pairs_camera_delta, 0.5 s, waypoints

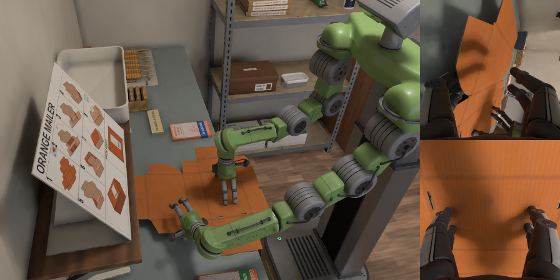R 61 190 1453, 1 75 66, 21 64 -74, 126, tips 19 -74 147, 18 75 147, -18 74 146, -18 -75 146. L -110 266 1297, -46 -15 87, -21 -94 -28, 70, tips 18 43 147, 18 -43 146, -18 -46 147, -18 43 146. Base. Camera 1889, 3 -75 -66

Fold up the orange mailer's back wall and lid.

R: position x=+0 y=+4 z=+6 rotation rx=-0.1 ry=+1.4 rz=-0.2 thumb thumb_x=-1 thumb_y=+1 thumb_z=-1 index index_x=+0 index_y=-1 index_z=+0 middle middle_x=+0 middle_y=-1 middle_z=+0 ring ring_x=+0 ring_y=+3 ring_z=+1 | L: position x=+36 y=-40 z=-11 rotation rx=-2.8 ry=-2.6 rz=+19.7 grip=-1 thumb thumb_x=+0 thumb_y=+0 thumb_z=+0 index index_x=+0 index_y=-1 index_z=+0 middle middle_x=+0 middle_y=+9 middle_z=-1 ring ring_x=+0 ring_y=+1 ring_z=+0 | base forward=+0 left=+0 turn_left=+0.0
